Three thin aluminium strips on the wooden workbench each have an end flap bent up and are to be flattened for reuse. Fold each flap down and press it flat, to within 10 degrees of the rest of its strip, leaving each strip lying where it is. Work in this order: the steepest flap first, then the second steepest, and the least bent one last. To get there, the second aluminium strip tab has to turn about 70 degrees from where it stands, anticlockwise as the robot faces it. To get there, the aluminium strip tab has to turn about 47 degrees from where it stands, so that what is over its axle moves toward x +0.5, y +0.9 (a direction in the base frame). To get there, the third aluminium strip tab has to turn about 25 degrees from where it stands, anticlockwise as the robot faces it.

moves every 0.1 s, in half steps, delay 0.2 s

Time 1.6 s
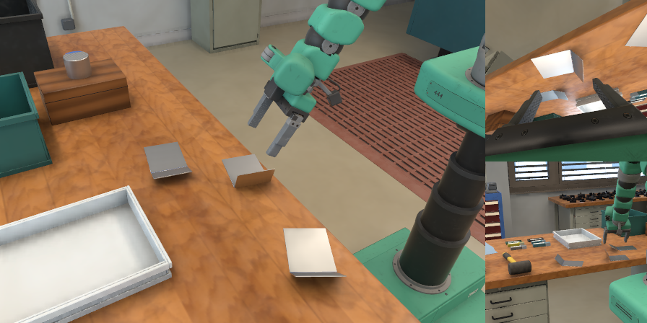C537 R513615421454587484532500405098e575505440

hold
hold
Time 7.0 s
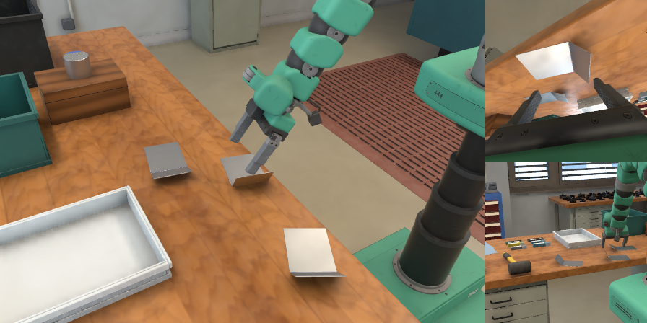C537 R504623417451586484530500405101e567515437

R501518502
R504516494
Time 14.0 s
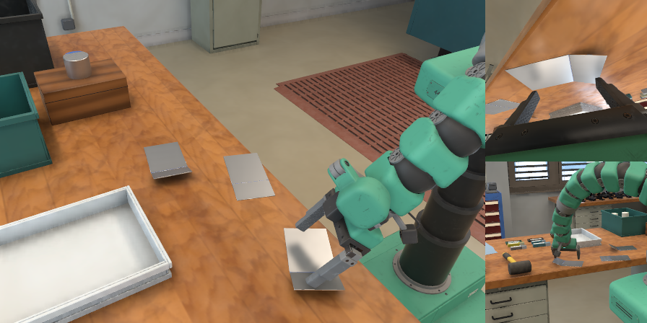C537 R530631362441581498503499400108e605535388

R503502501502504499500
R504506503501508497500
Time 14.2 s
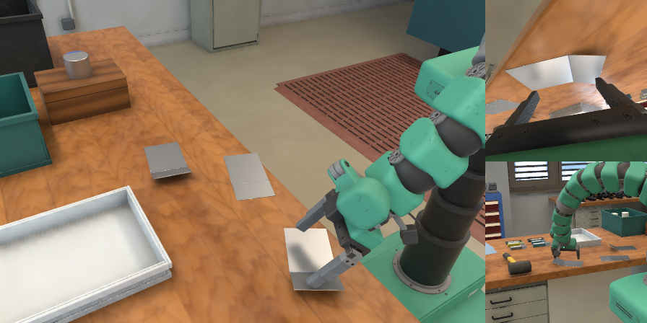C537 R530631362441581498503499400108e605535388

R503510501501508497500e488506495
R501510497e489504492
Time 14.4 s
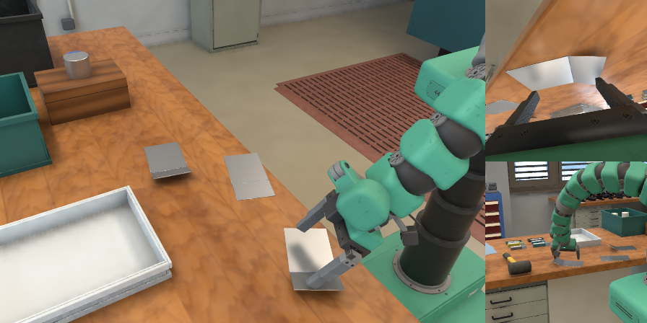C537 R531631362441581500501500400108e605535388

R502532495e485524492
R502564495e476548492
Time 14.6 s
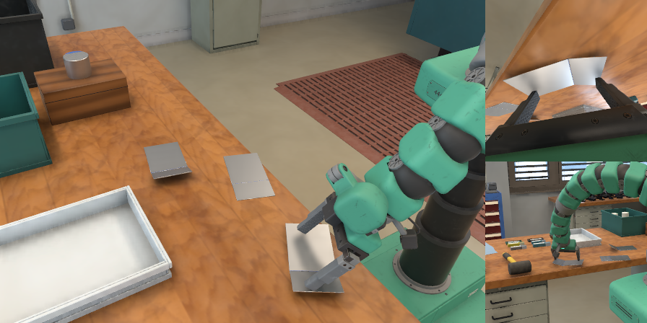C537 R531633362442582501498500400108e604536387

R499500498500500500500e499502498
R497490499e502492504
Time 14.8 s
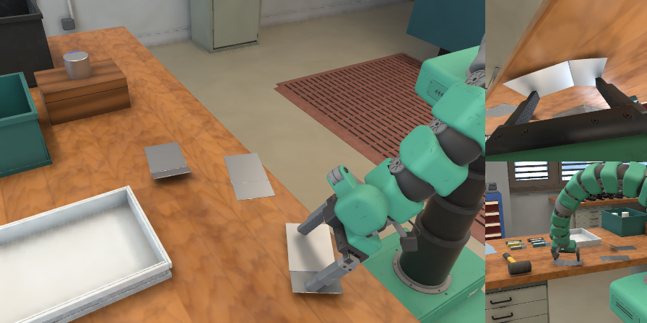C537 R531634362441581500498499400109e603537386

hold
R494486501496500497500
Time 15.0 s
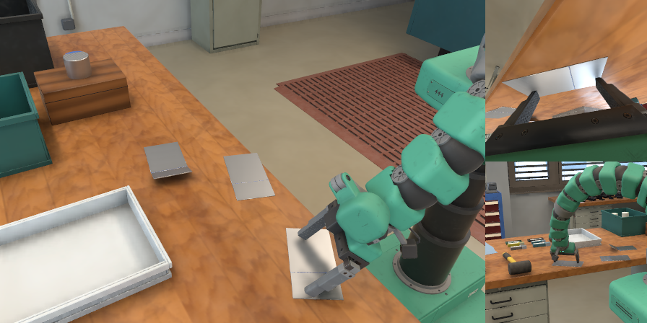C537 R531635362440580502498501400108e603538385

hold
hold
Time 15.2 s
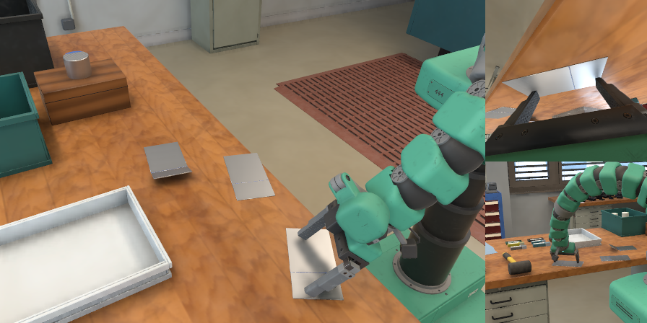C537 R531635362441580502498501400108e603539385

R496486506
R488462513
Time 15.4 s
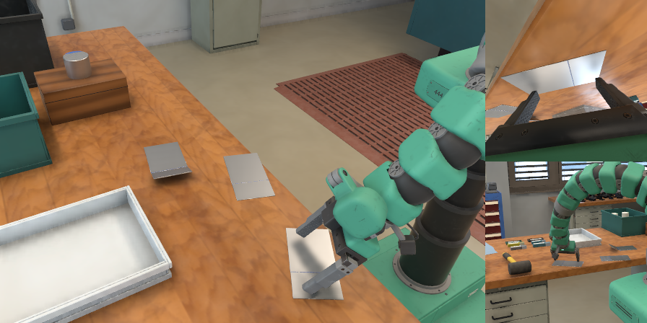C537 R530634362441581501498499400108e603537386

R473446530501498502500
R454444546501494502500
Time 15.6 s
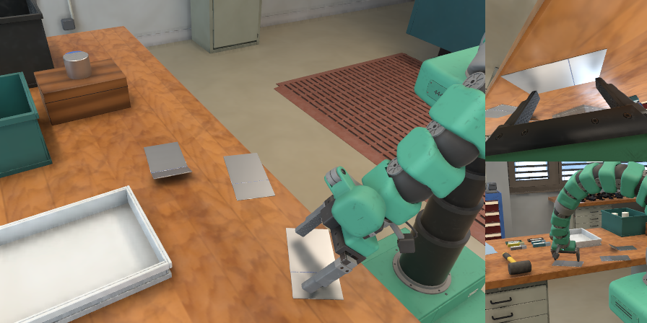C537 R530633362441581501498499400108e602536386

R437450561500490504500
R429462572500490504500
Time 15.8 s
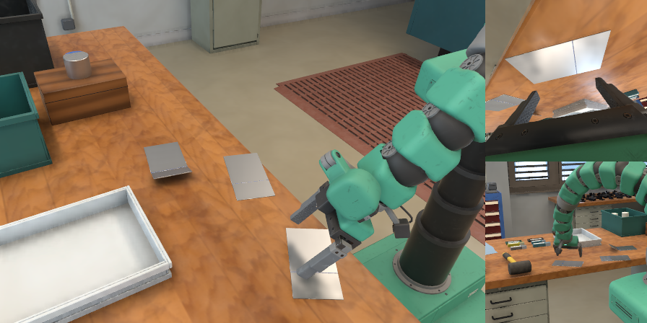C537 R527628364441581500499499400108e602531387

R425470577499488507500
R422476576499486507500
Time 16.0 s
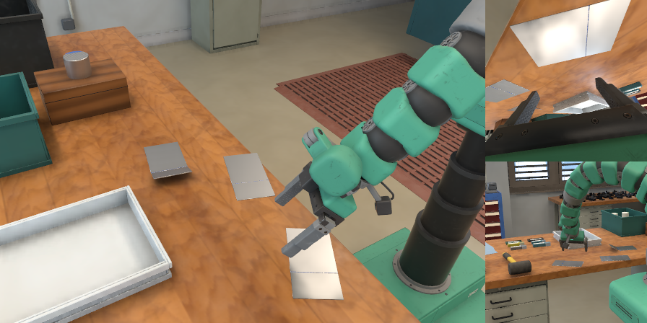C537 R519623373440580497503499400108e597527391

R422484580499486507500
R419488579499486507500
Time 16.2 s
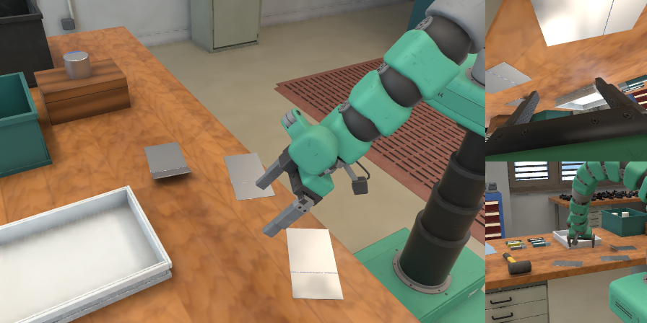C537 R511620380439579494508499400108e592524397

R420492581499484507500
R421496579497484508500
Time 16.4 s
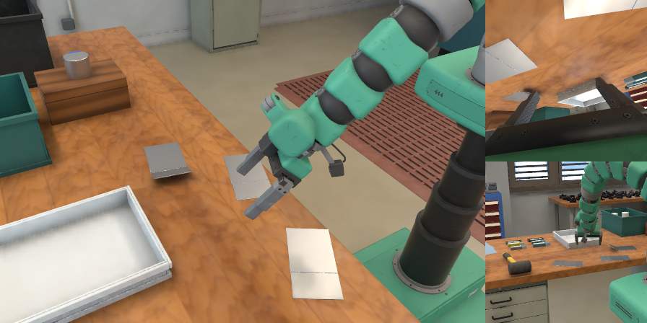C537 R505619386438578492512499401108e585523404

R422502580497486508500
R422504580497486508500
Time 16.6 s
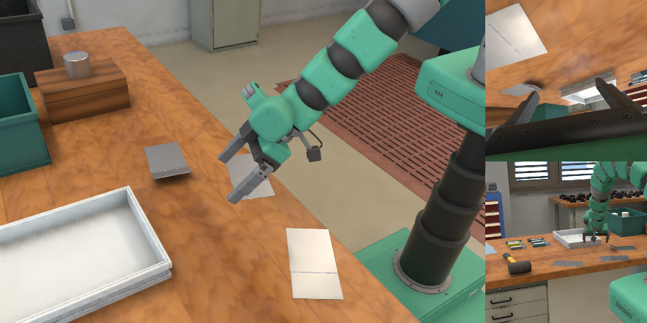C537 R495619396436576487519499402108e577523412

R424508579498486505500
R426510576498486505500
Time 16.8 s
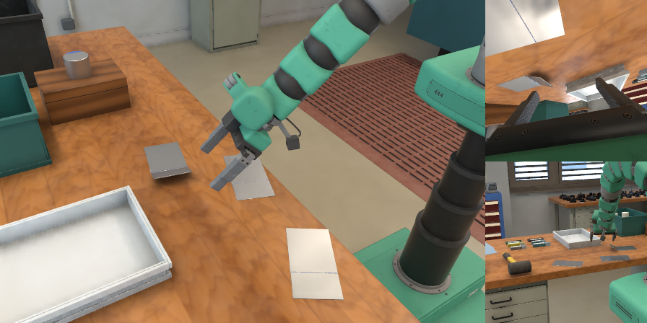C537 R488619402435575484522499403108e569524421

R432510569498490505500
R439512561498492505500
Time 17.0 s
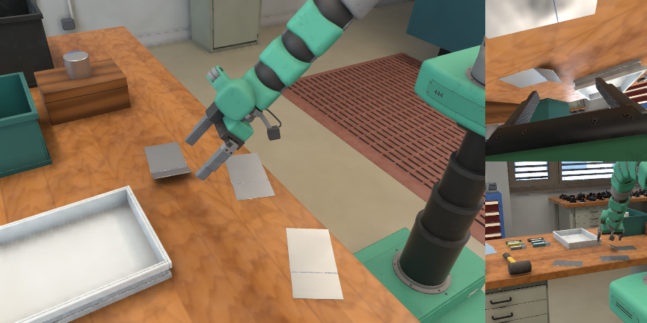C537 R478621412435574480529499404108e561525431

R449514551500494504500
R456514545
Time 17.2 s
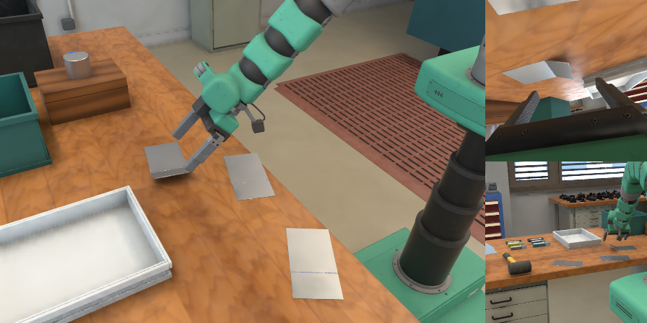C537 R472622419435572477532498405108e554527442

R466508535
hold
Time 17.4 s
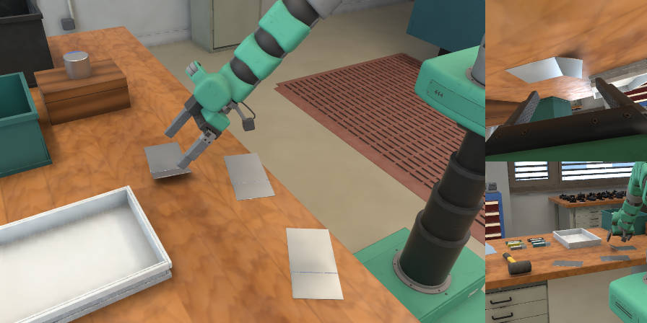C537 R467624423435571475534499406108e550531449

R495496503
hold
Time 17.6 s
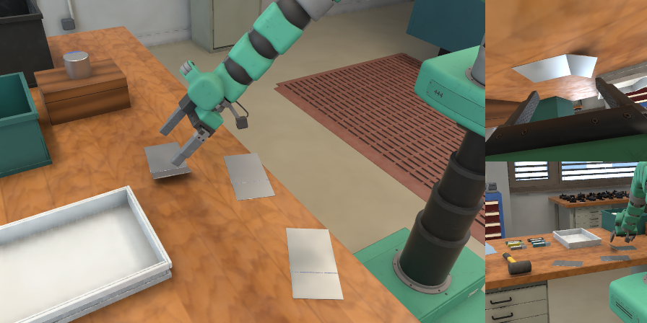C537 R465625426435571475534499406108e548533452

hold
R497498499
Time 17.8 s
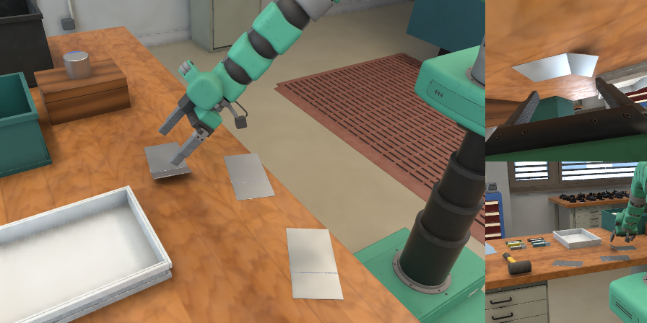C537 R464625426434571475534499406108e547533452

R489504497
R481512494501500502500
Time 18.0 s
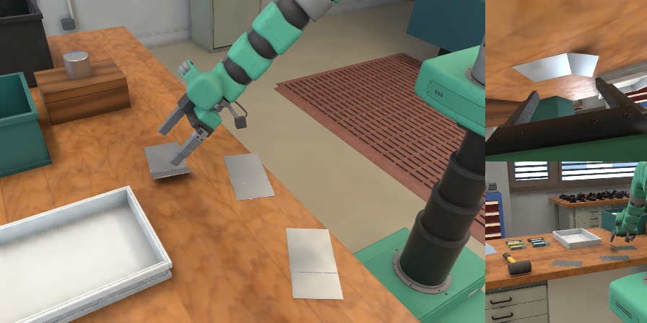C537 R464625427434571475534499406108e547533452

R483518493
R490520494
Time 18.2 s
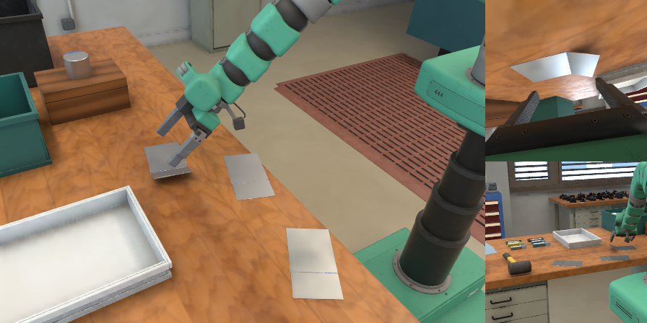C537 R463626426434571476534499406108e547534451

R495520496
R497526495
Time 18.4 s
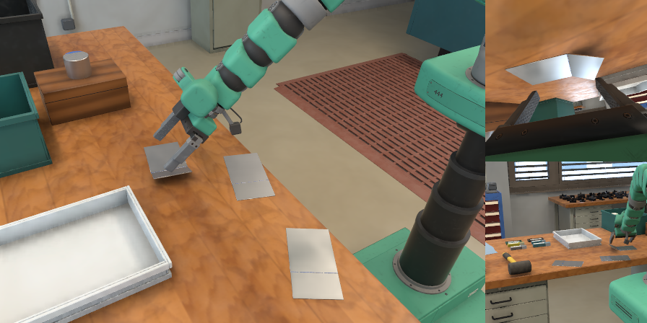C537 R461629425434571476534500406108e546537450

R499550494
R499574498
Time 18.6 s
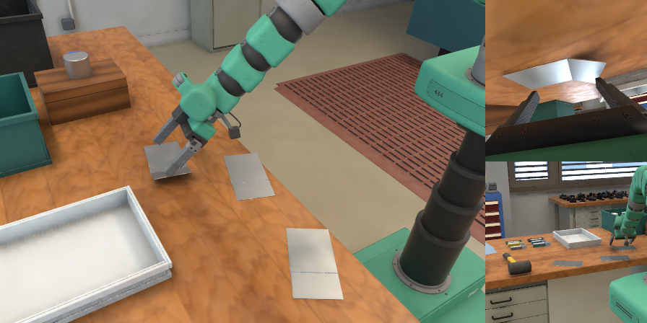C537 R461631425434571476534500406108e545540450

R504584500
R495494498502500499500
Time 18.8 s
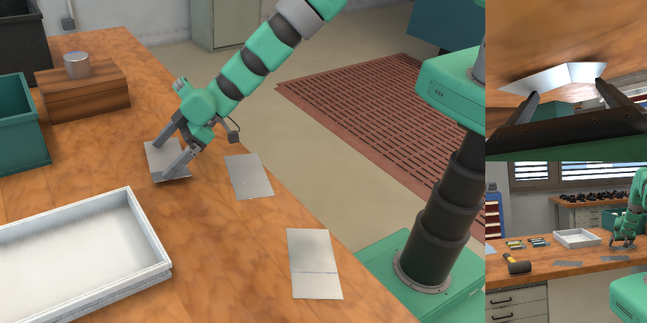C537 R461633424433569474534499406107e544542450

hold
R504486498498500496500
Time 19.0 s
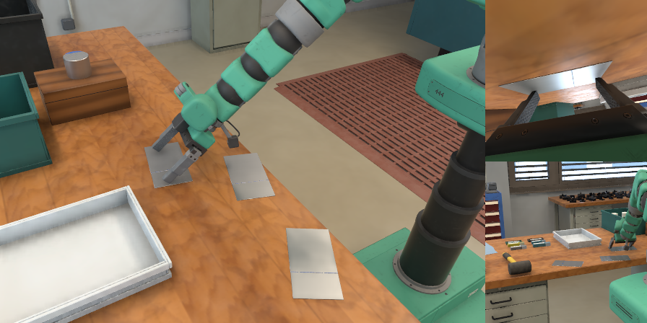C537 R460636425432569475534500406108e544546450

hold
hold
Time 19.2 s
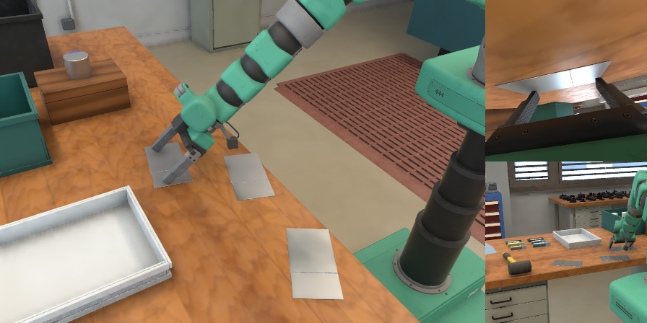C537 R460636424432569475535500406108e544547450

R506476504498500496500
R506446504
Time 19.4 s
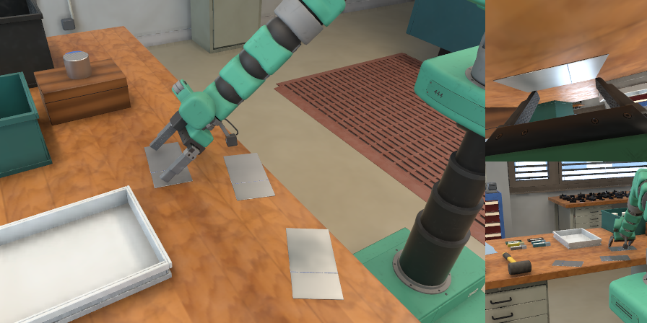C537 R460634424432569475534499406108e545544450

R518422509
R527416509
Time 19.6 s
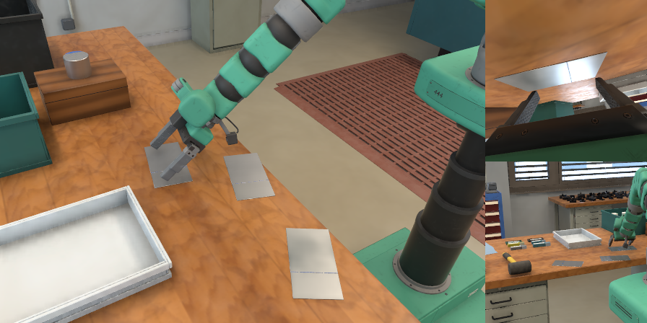C537 R460631424433569475534499406108e544543450

R536412513
R547424517
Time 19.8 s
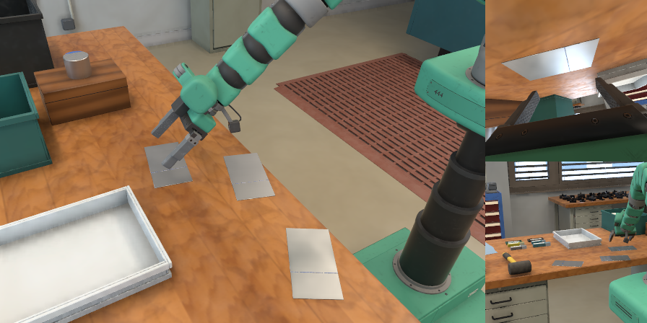C537 R461623425433569474534499406108e546536451

R544434516
R542452512
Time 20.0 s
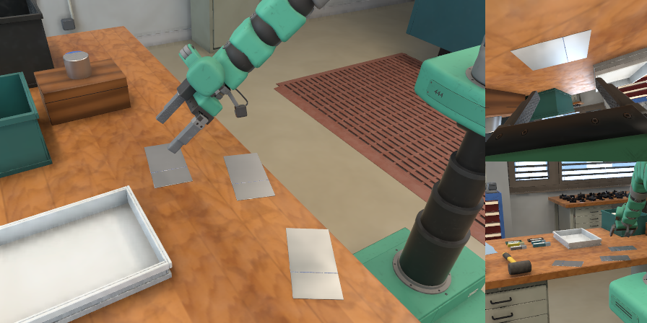C537 R465615427433569474534499406108e549528452

R528470506
R514488502
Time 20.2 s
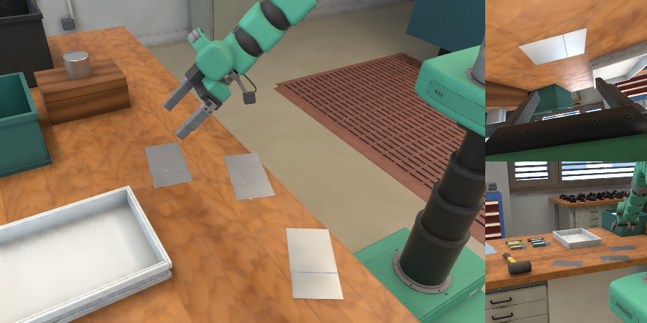C537 R469609428433569474534499406108e553521453

hold
hold
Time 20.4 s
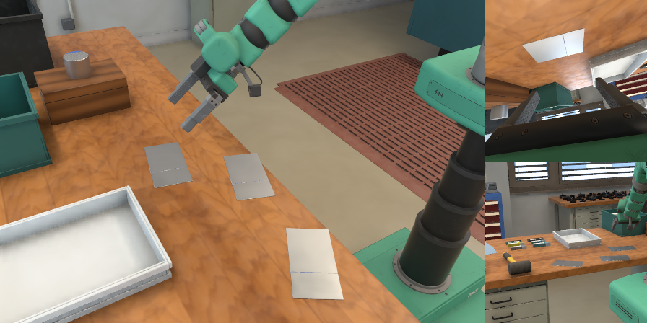C537 R471606429433569474534499406108e556517454

hold
hold
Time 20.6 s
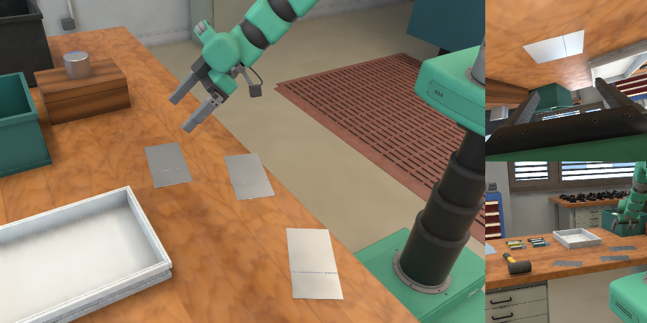C537 R471607429433569474534498406108e556517454

hold
hold
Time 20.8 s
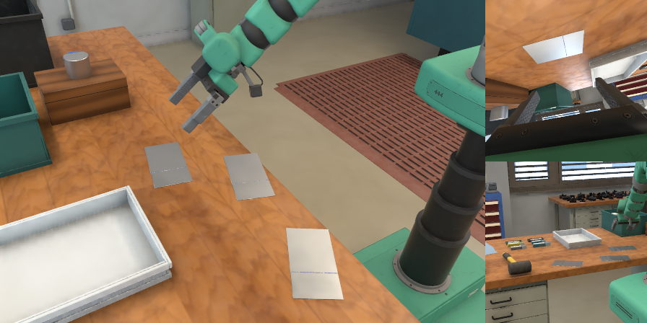C537 R471607429433570474535498406108e556517454

hold
hold
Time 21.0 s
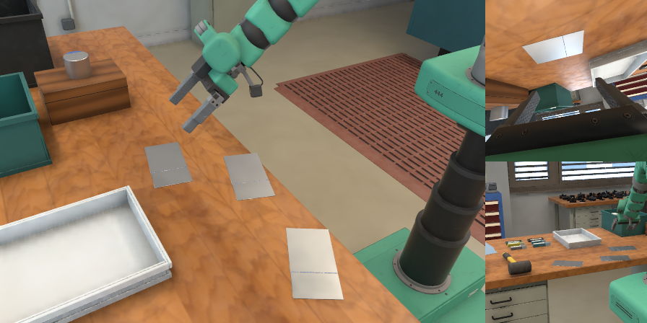C537 R471607429433570474535498406108e556517454

hold
hold
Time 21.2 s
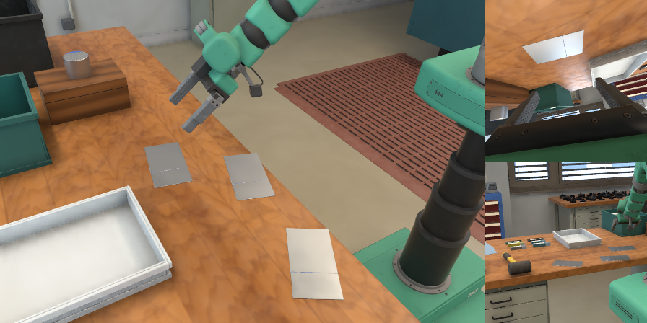C537 R471607429433570474535498406108e556517454

hold
hold
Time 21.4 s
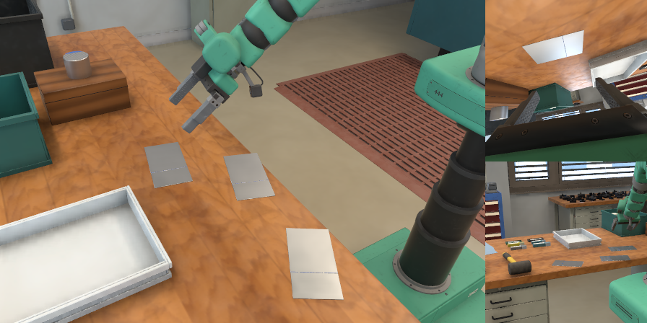C537 R471607429433570474535498406108e556517454

done
